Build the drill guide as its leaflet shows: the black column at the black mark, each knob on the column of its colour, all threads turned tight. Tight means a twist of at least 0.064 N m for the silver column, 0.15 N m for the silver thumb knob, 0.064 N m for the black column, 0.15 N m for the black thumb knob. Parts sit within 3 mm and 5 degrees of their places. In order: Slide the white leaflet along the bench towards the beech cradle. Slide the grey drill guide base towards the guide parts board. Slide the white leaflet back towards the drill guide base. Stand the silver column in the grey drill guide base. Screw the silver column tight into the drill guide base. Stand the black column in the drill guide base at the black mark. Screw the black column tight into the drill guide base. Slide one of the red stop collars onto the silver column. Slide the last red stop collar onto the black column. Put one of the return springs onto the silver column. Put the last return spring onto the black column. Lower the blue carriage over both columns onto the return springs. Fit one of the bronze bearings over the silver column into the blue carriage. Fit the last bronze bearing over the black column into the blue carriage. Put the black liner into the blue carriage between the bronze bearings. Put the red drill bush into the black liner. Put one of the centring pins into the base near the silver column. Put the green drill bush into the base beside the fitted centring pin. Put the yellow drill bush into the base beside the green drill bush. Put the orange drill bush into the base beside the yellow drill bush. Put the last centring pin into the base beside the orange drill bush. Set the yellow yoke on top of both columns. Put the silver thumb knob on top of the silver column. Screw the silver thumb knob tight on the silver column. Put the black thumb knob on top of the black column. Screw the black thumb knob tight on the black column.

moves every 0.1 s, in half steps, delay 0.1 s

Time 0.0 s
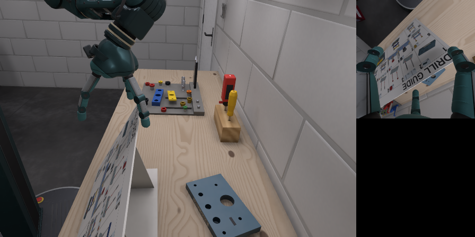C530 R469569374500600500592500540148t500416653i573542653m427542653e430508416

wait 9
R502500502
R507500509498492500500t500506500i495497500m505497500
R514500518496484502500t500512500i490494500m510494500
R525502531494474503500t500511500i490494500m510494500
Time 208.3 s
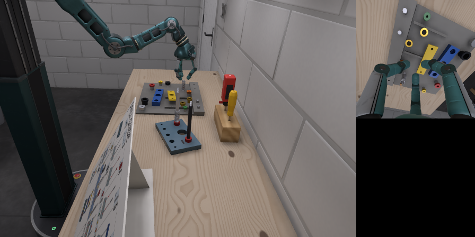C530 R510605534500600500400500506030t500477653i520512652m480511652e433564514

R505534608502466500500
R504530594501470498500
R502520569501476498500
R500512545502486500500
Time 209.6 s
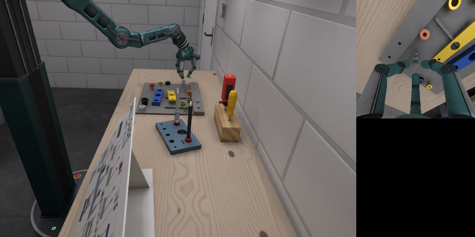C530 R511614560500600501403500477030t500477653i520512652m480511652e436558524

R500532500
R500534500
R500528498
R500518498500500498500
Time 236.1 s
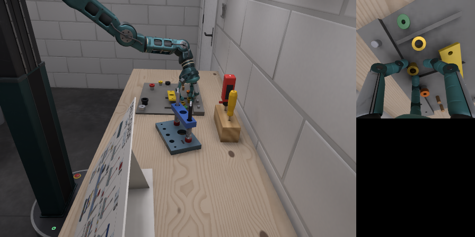C530 R517629520500600500438500578038t500473652i524514653m476514652e446553515

R509500502t500505500m504498500
Rt500505500i495497500m505497500
Rt500499500i495497500m505497500
Ri495497500m505497500
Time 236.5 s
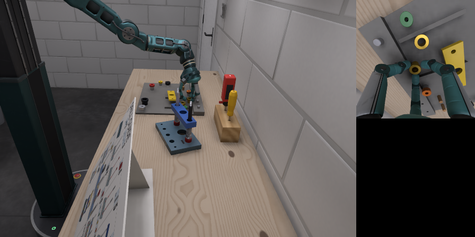C530 R518628521500600500438500578025t500479652i517510653m481511653e447551515

Ri495497499m505497499
Ri495497499m500500499
Rt500501500i497498499m503498499
Rt500505498i494497497m507496497
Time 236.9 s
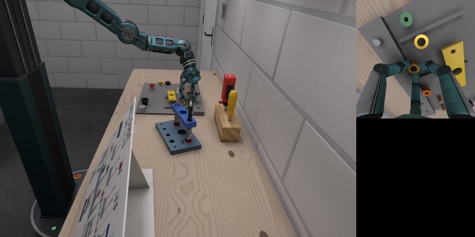C530 R518628521500600500438500578023t500476652i514508653m483510652e447551515

R499488496t500508497i492495495m511494495
R499472486500502500500t500507497i494496496m508495496
R496454464500506500500
R490444443500508500500
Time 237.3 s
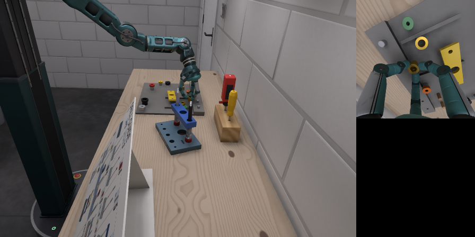C530 R518623517500600500439500580020t500477652i513508652m485508652e444555513

R488432425500512500500t500507498i493496497
R488422414500512502500t500508497i492495496m509494495
R487420411499512502500t500509497i491494495m510494495
R487422411499512502500
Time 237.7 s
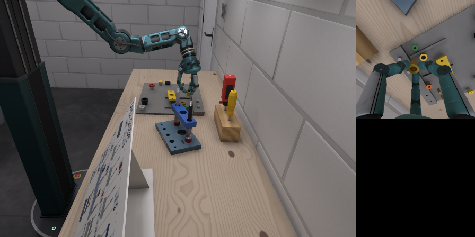C530 R515609502500600500446500584020t500477652i513508652m485508652e441559506

R485422411500512500500m509494495
R481424410500512500500i492495496m509494495
R472426408499512502500
R471428410499510502500
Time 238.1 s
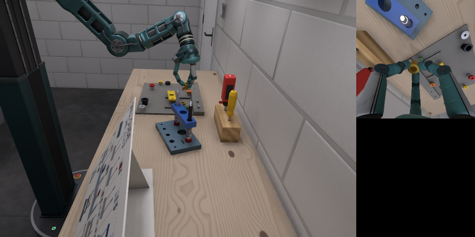C530 R511590480500600500454500589020t500477652i513507652m485508652e442559495

R470436419500508500500
R473446428500508500500
R477462448498506500500i492494495m509493495
R486474466498504500500i492494495m509493495
